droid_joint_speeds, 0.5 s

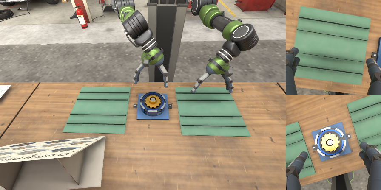R joints -24 -4 109 30 -72 110, 471 -5 155, 30 0 -95, -5 -100 -2, 120, tips 0 -69 146, 12 68 147, -12 68 147. L joints 22 -16 111 43 -84 74, 428 273 106, 33 7 -94, 23 -97 1, 126, tips 0 84 140, 12 -83 141, -12 -83 141. Torso joints 818. Base. Camera 885 67 588, -60 -16 -78, -21 98 -4

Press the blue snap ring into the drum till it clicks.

[0.00, 0.00, 0.01, 0.00, 0.00, 0.00, 0.05, 0.000, 0.000, 0.000, 0.000, 0.000, 0.000, 0.000, 0.000, 0.000, 0.00, 0.00, 0.00, 0.00, 0.00, 0.00, 0.00, 0.000, 0.000, 0.000, 0.000, 0.000, 0.000, 0.000, 0.000, 0.000, 0.000, 0.000, 0.000, 0.000]
